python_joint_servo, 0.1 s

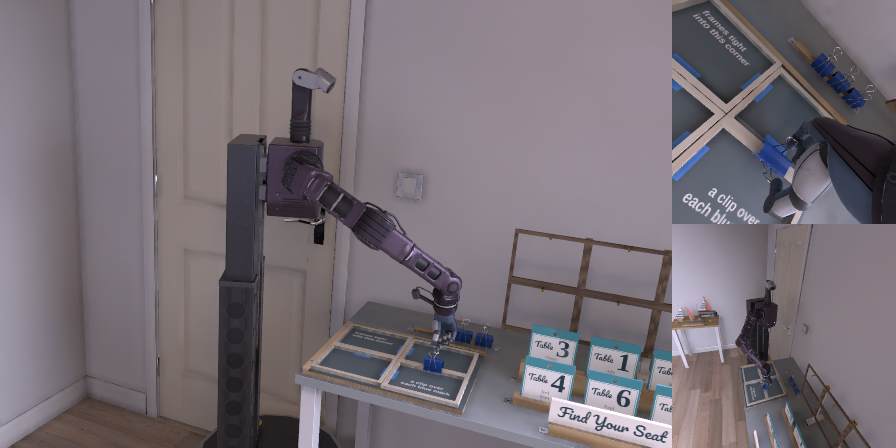R joints 70 51 -107 72 -86 50 131, 467 -320 78, -18 -45 -88, 32 81 -48, 26, tips 13 12 91, 13 67 91, 5 36 63, -8 33 55, -18 33 50. Torso joints 760. Base. Camera 170 -1879 838, 0 97 -26, 100 1 6
arm.servo_j([1.228, 0.889, -1.871, 1.262, -1.497, 0.869, 2.292])
arm.gripper.move(0.026)
arm.move_thumb(0.013, 0.012, 0.091)
arm.move_index(0.013, 0.067, 0.091)
arm.move_middle(0.005, 0.036, 0.063)
arm.move_ring(-0.008, 0.033, 0.055)
arm.move_little(-0.018, 0.033, 0.050)
torso.move(0.760)
base.move(0.000, 0.000, 0.000)

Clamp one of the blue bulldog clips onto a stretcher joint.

arm.servo_j([1.230, 0.869, -1.869, 1.260, -1.502, 0.871, 2.311])
arm.gripper.move(0.027)
arm.move_index(0.013, 0.066, 0.091)
